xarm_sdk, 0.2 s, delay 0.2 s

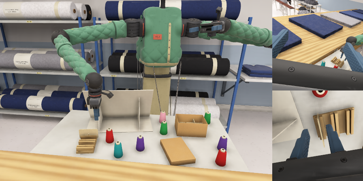R 714 -434 154, 0 0 -100, 100 4 0, 34. L 671 107 612, 64 -76 -7, -76 -64 -10, 110. Base. Camera 1626 -235 653, -93 2 -36, 2 100 0
right.set_servo_cartesian([714.2, -434.4, 153.6, 179.9, 0.0, 92.3])
right.set_gripper_position(261)
left.set_servo_cartesian([671.1, 107.2, 612.1, -125.3, -82.8, -104.6])
left.set_gripper_position(850)
base.move(0.0, 0.0, 0.0)

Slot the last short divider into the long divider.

right.set_servo_cartesian([714.6, -455.2, 124.8, 179.9, -0.1, 91.8])
left.set_servo_cartesian([670.7, 107.7, 612.3, -125.2, -82.8, -104.8])
